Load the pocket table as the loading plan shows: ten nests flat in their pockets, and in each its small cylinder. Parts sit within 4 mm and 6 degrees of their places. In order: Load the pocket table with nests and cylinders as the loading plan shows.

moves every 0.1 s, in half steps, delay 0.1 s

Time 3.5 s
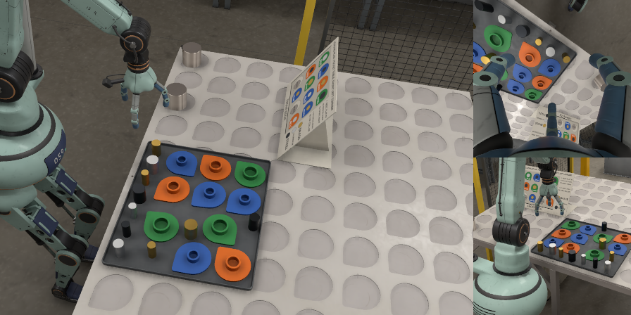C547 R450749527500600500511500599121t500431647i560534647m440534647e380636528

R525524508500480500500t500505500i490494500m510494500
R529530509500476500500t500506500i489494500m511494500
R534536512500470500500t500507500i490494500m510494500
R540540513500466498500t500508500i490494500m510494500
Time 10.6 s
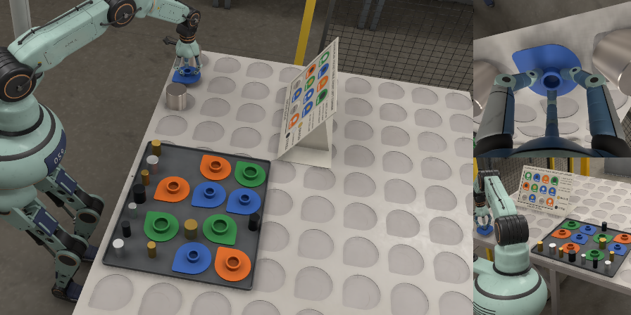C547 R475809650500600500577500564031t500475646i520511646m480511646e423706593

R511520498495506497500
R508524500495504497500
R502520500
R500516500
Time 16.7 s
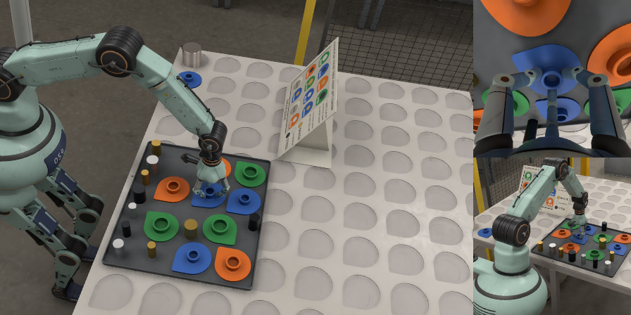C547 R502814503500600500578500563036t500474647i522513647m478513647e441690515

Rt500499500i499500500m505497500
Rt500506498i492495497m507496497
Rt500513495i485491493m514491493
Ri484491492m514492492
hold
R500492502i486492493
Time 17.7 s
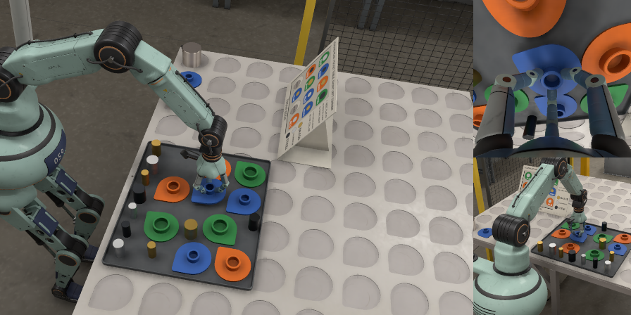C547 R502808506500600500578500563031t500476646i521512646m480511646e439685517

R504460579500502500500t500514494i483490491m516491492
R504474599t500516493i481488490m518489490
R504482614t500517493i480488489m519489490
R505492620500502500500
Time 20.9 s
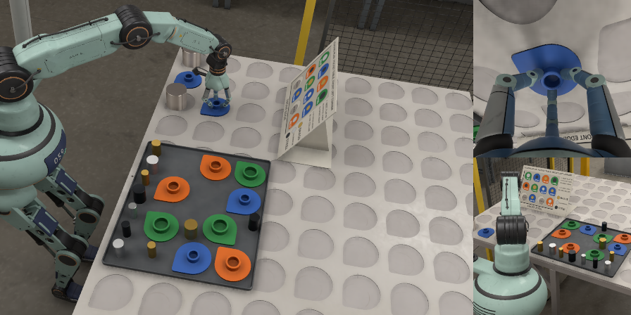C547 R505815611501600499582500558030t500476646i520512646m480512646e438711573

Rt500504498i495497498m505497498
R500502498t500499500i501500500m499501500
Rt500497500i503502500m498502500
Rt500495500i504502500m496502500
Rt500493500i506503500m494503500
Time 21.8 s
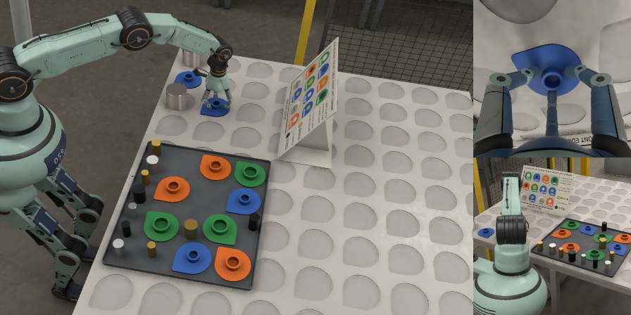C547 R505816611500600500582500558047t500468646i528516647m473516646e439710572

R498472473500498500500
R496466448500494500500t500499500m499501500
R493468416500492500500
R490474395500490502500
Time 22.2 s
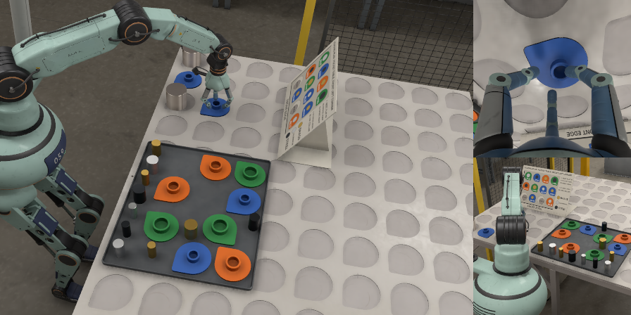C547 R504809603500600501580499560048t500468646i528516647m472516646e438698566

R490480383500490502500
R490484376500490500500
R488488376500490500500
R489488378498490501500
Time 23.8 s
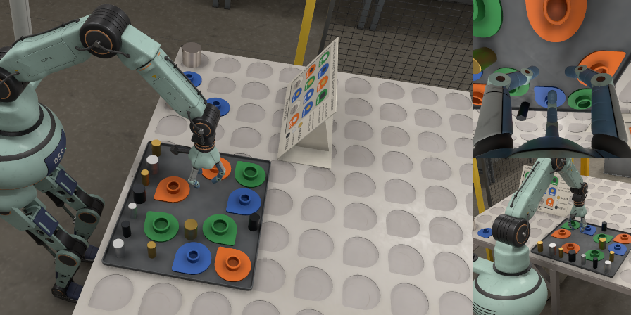C547 R496797495500600501556499583048t500468646i528516647m472517646e433676510

R488492374500490502500
R490496376498490500500
R490500376498488500500
R488508382498490500500
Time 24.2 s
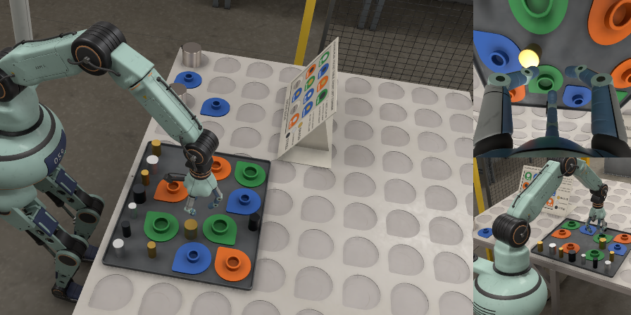C547 R494795468500600501549499587048t500468646i528516647m472517646e431681497

R490520395498492500500
R494530412498492500500
R496540437498494500500
R496540464
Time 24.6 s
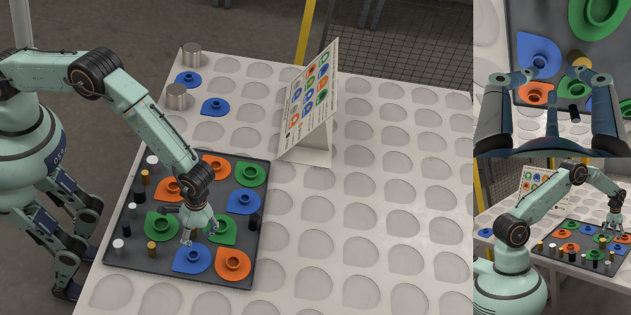C547 R492800447500600501543500590048t500468646i528516647m472517646e432692486

R498534481
R499522494
R500512500
hold
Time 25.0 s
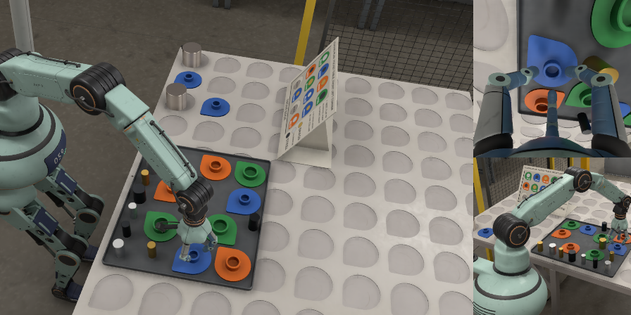C547 R492807443500600500543500590048t500468646i528516647m472517646e432696485

hold
R500510500
R500522502
R500528502
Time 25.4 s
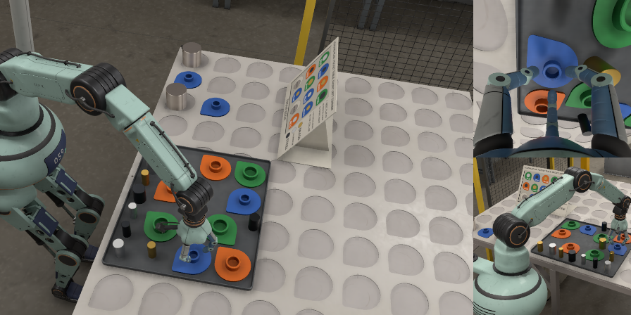C547 R492808443500600500543500590048t500468646i528516647m472517646e433697484

R500528500t500503500i498499500m503498500
R500520500t500504499i495497498m505497498
R500514500t500504500i496498500m503498500
Rt500504500i496498500m503498500
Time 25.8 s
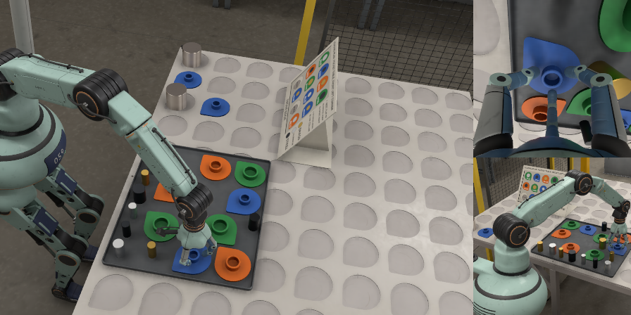C547 R492813443500600500543500590042t500470646i525514646m475515646e433700484

Rt500503501
Rt500504501i497498501m503498501
R500500500t500504500i497498500m503498500
Rt500501500i496498500m504498500
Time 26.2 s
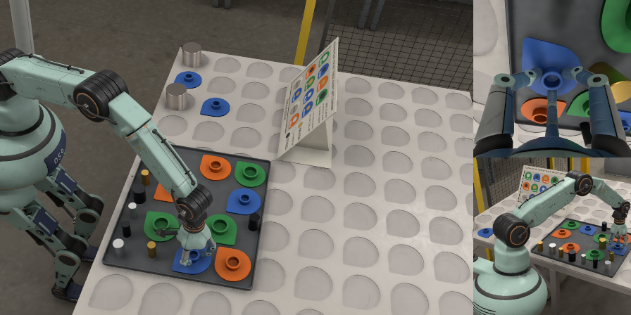C547 R492814443500600500543500590036t500474647i522513647m477513647e434700484

Ri500500499m504497500
Rt500505498i495497498m504498498
Rt500512496i488493495m511494495
Rt500514495i484491493m514492493
R500498500i485491493
R500492500
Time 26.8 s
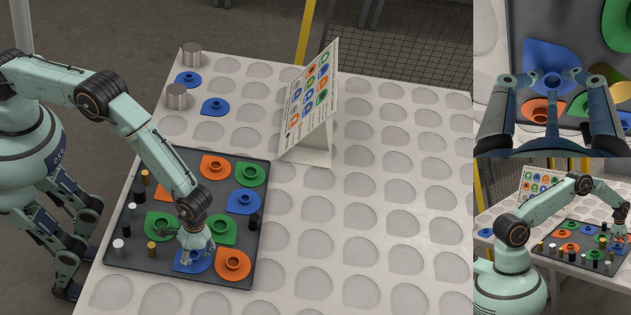C547 R492814443500600500543500590031t500477646i520513646m480512646e434701484

R500480500
R500462500
R500446502
R501434506t500513494i484489492m516491492
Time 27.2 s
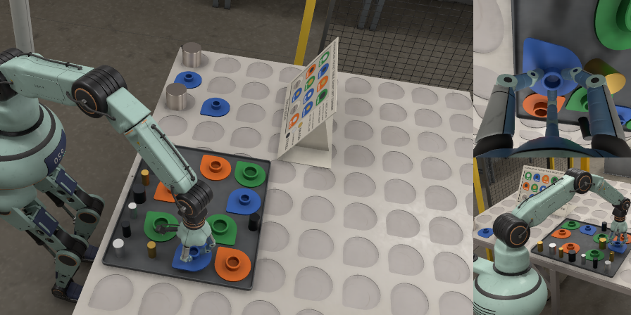C547 R492806443500600500543500590031t500477646i520513646m480512646e432695485

R500434516t500515494i482488491m518489491
R503442540t500516492i480487489m519488489
R503456564t500516493m519488490
R507470592
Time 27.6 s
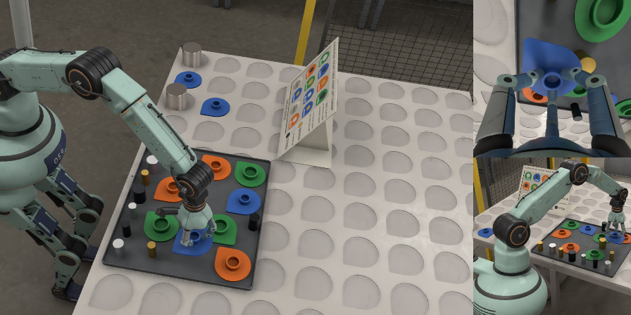C547 R492794452500600500543500590031t500477646i520512646m480512646e430684491

R509482613m519489490
R508494623
R508504623
R510510624
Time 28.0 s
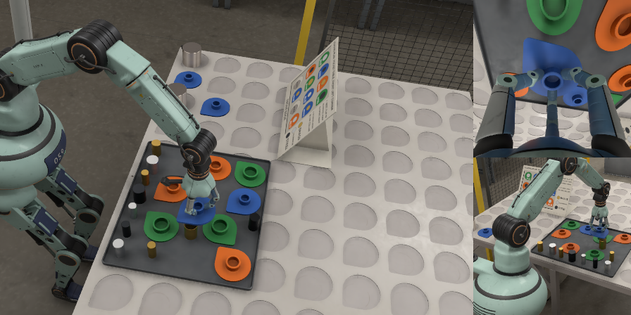C547 R494792477500600499543501590031t500477646i520512646m480512646e430676504

R510514625
R510514625
R508516625
R509516621
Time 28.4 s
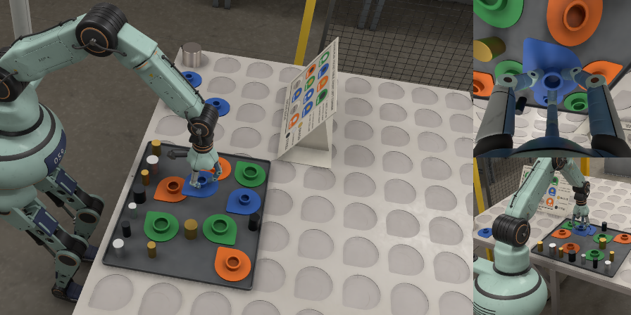C547 R495796504500600499543501590031t500477646i520512646m480512646e432674517

R508516623
R508516623
R508518623
R508518625
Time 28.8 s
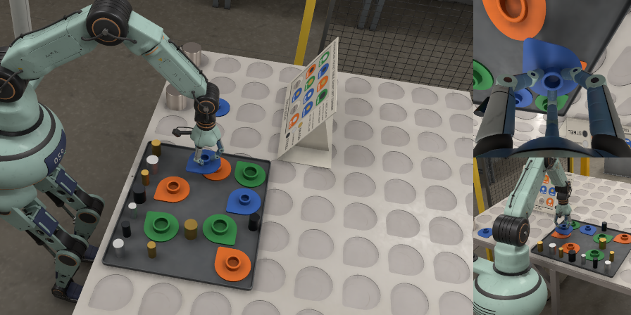C547 R497800532500600499543501590031t500477646i520512646m480512646e435675530

R508516623
R508518623
R509518619
R508520605
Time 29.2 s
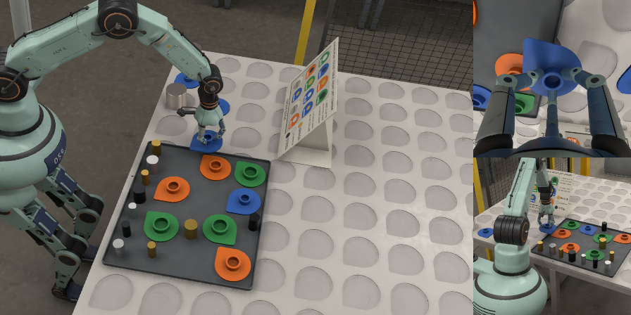C547 R498803558500600499543501590031t500477646i520512646m480512646e437681544

R507518592
R504518573
R503518556
R504516536
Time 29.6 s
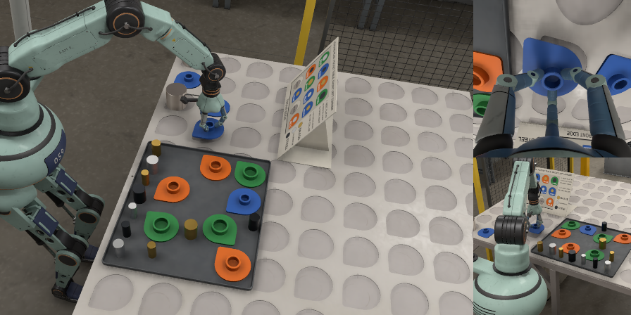C547 R499808575500600499543501590031t500477646i520512646m480512646e438687553

R502512519
R500506508
hold
hold
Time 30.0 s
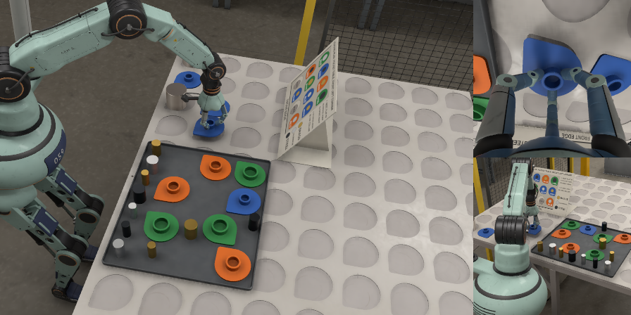C547 R499809578500600500543500590031t500477646i520512646m480512646e438689555

R500510498499500498500
R501520496497500495500
R500524498497500497500
R500518500
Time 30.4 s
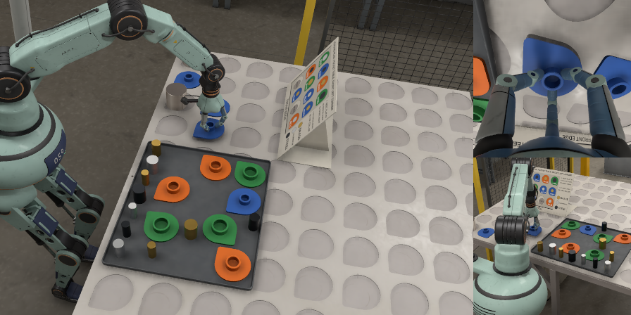C547 R499813577502600498543501590031t500477646i520512646m480512646e439690556

R500514500498502500500
R498510500
R495506503502500500500
R495502505
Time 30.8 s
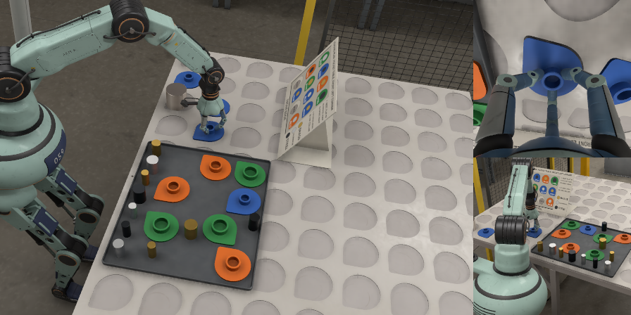C547 R499815577502600498543501590031t500477646i520512646m480512646e440692556

R498502501503500503500
R500504500505500503500t500512495i485490493m515491493
R500504498t500504498i495496498m505497498
R500500498t500499500i501501500m499501500
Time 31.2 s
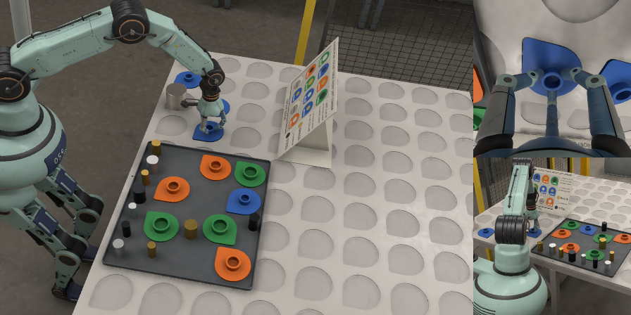C547 R499816577500600500543500590031t500476646i520512646m479512646e440692555

Rt500497500i503502500m497502500
Rt500495500i504502500m496502500
Rt500493500i506503500m494503500
Ri505502500m496502500
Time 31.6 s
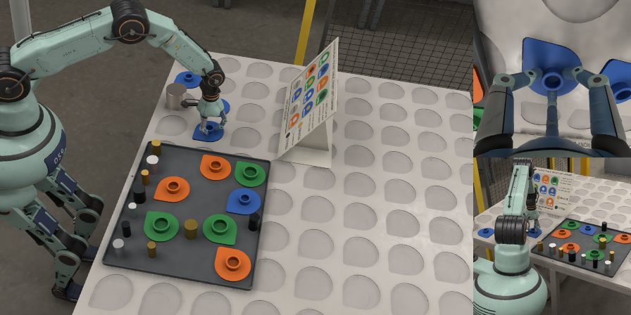C547 R499816577500600500543499590041t500471646i525515646m475514646e440693555

Rt500497500i503501500
R500498500
R500490498
R500480490500502502500
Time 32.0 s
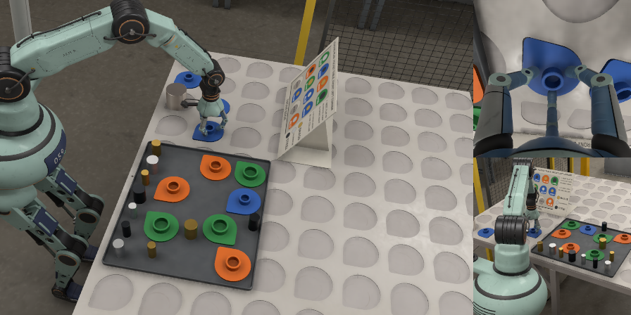C547 R499815577500600500543499590047t500468646i527516646m473516646e440692555

R499468469500506502500
R496462446500512500500t500494500i505503500m494503500
R494462419500518500500t500492500i507504500m492504500
R493468396500522500500
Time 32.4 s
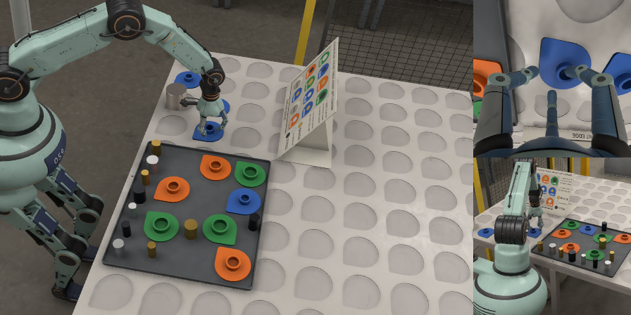C547 R498807566500600500551500586055t500464646i531518647m469518646e438684548

R494474386500526500500
R493478381500528502500
R491482379500526502500
R493486379498526500500
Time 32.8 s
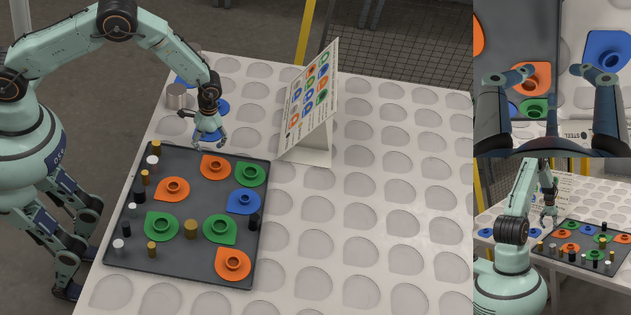C547 R497802540500600501567499574063t500460646i534520647m465520646e436678534

R493488379498526500500
R493488379500528502500
R491490379500528502500
R492490377498526500500
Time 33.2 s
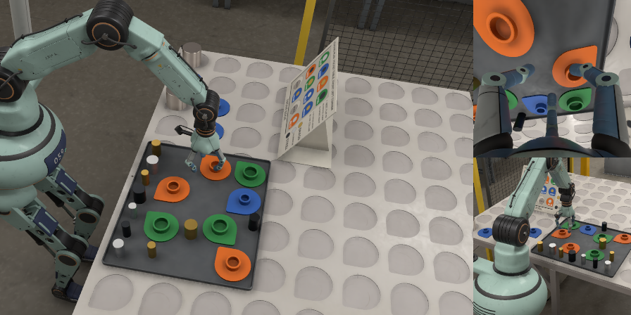C547 R496800514500600501581500559063t500460646i534520647m465520646e435676521

R492488377498526500500
R493490379498528500500
R493492381498528500500
R492494385500526502500
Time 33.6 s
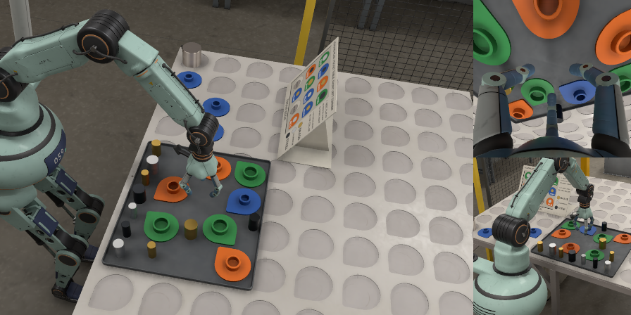C547 R495798487500600500591500541063t500460646i534520647m465520646e433677508

R493496396500522500500
R495498406498520500500
R496502429498516500500
R496504446498512500500
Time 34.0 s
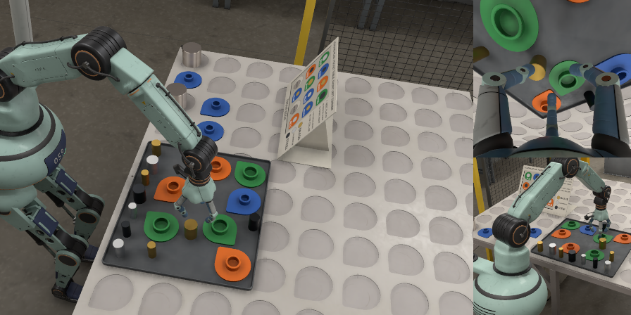C547 R494797467500600501596500527063t500460646i534520647m465520646e432682498

R498508465498508500500
R500508482
R499506494500502500500
hold
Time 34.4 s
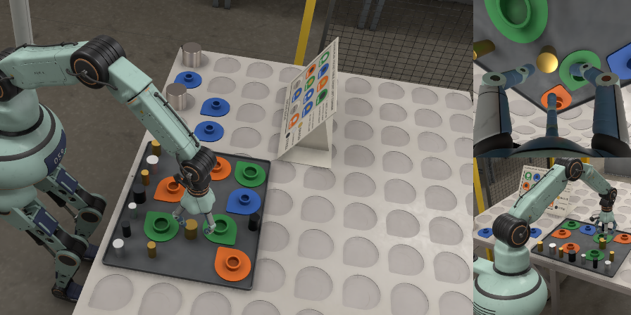C547 R494799462500600500597500523063t500460646i534520647m465520646e432684495

hold
R500500500
hold
B500504500
B500510500
B500516500
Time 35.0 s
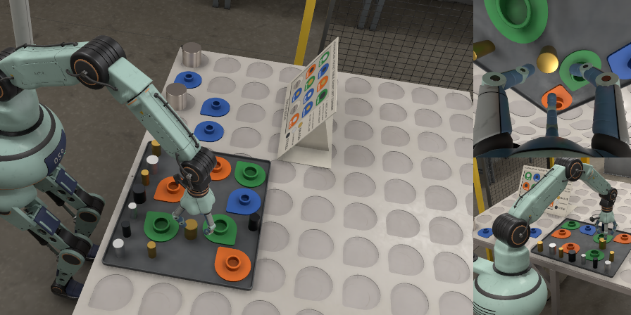C547 R494799462500600500597500523063t500460646i534520647m465520646e432684497

B500522500
B500527500
B500532500
B501534500
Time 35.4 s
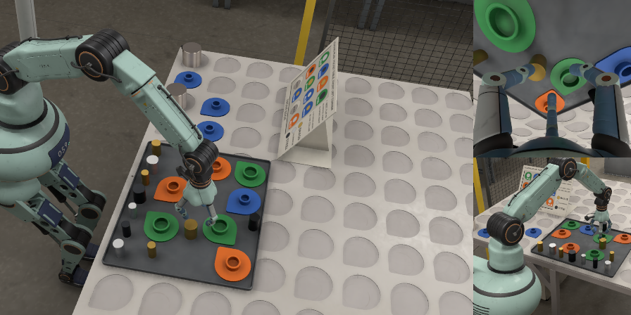C547 R495799473500600500597500523063t500460646i534520647m465520646e434684508

B501535500
B500533499
B500530499
B500527500
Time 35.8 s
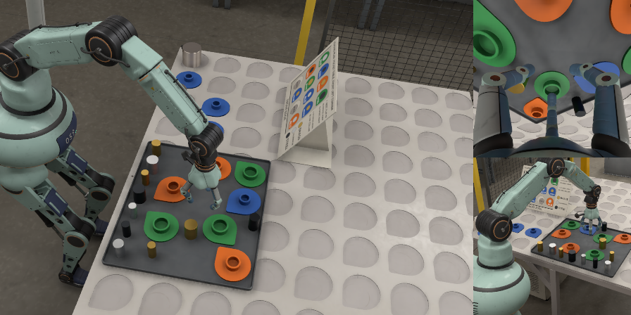C547 R498799487500600500597500523063t500460646i534520647m465520646e436684522

B500523500
B500517500
B500510500
B501504500
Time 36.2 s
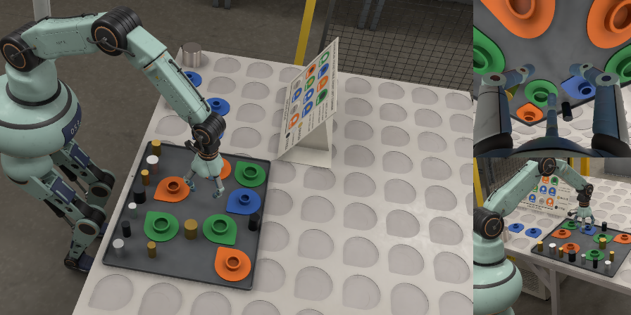C547 R499799496500600500597500523063t500460646i534520647m465520646e438684530

B504504500
B509510500
B515517500
B521524500
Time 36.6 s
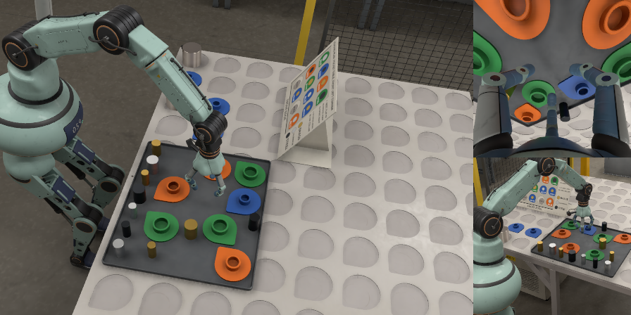C547 R502799498500600500597499523063t500460646i534520647m465520646e442684533

B525529500
B527532500
B529533500
B530534500
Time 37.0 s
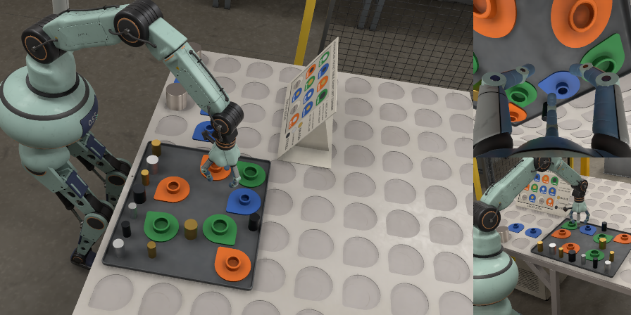C547 R515799510500600500597500523063t500460646i534520647m465520646e455684545

B529532500
B526530500
B523527500
B518521500
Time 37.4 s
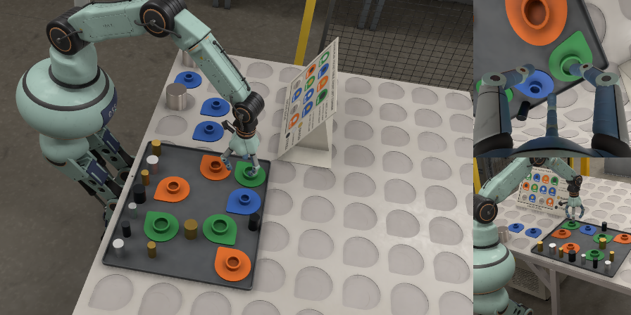C547 R529799521500600500597500523063t500460646i534520647m465520646e469684556

B514515500
B508508500
hold
hold
